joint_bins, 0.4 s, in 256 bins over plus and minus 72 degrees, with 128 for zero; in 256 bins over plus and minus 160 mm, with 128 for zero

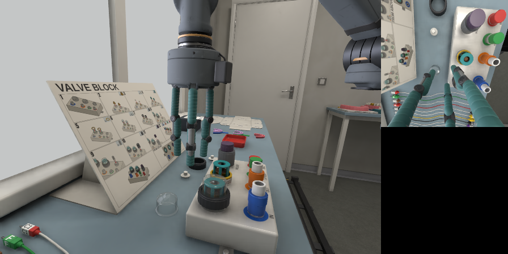R joints 6 -33 43 84 -17 62 -126, 599 180 128, 0 0 -100, -70 -72 0, 50. Torso joints 772. Camera 496 542 269, 27 -94 -22, -96 -28 3

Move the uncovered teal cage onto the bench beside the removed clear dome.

139 115 114 160 135 106 136 100 128
